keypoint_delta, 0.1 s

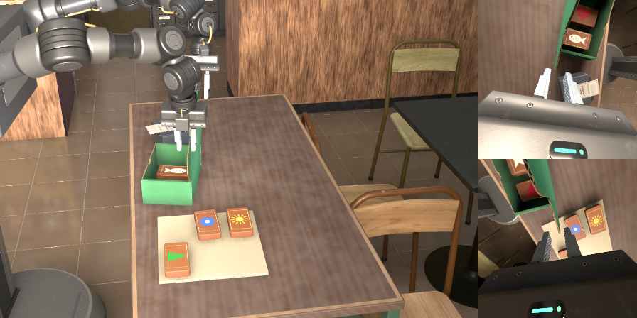R -132 741 1341, 1 99 14, 100 0 -6, 26. L -115 744 1671, -2 94 -34, -100 0 6, 26. Base. Camera 1824, 0 50 86, 100 0 0

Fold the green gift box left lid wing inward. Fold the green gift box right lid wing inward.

R500506500506501500494500500 L501506499505500499493500500 B500500500
